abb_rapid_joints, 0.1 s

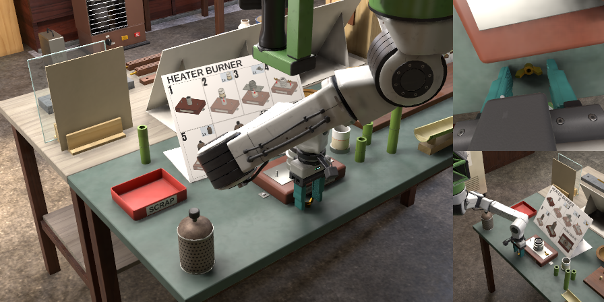R joints -51 57 112 110 -52 -84 -68, 642 -98 21, 0 0 -100, 1 -100 0, 50. Torso joints 496. Base. Camera -251 776 911, 70 -49 -51, -59 -81 -3
MoveAbsJ [-50.8,57.4,111.6,109.6,-51.9,-83.7,-68.3], vmax, fine, tool0;
g_MoveTo 49.7;
Set_torso [496.0];
Set_base [0.0,0.0,0.0];

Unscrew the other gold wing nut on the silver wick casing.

MoveAbsJ [-50.6,57.6,111.1,110.3,-52.3,-84.3,-68.6], vmax, fine, tool0;
